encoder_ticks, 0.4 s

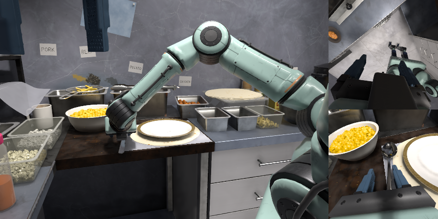R joints -18 51 3 88 -98 68 -53, 569 -133 925, 60 -60 -53, -71 -70 -1, 50. L joints -34 -15 -20 89 -27 104 7, 242 300 1222, 0 0 -100, 0 -100 0, 94. Torso joints 330. Camera 8 468 1214, 51 -82 -25, -85 -53 -2
1838,2633,2085,3047,932,2817,1446,50,1656,1878,1821,3055,1746,3232,2131,94,330

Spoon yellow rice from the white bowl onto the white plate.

1825,2647,2079,3039,942,2851,1468,50,1656,1878,1821,3056,1746,3232,2131,94,330
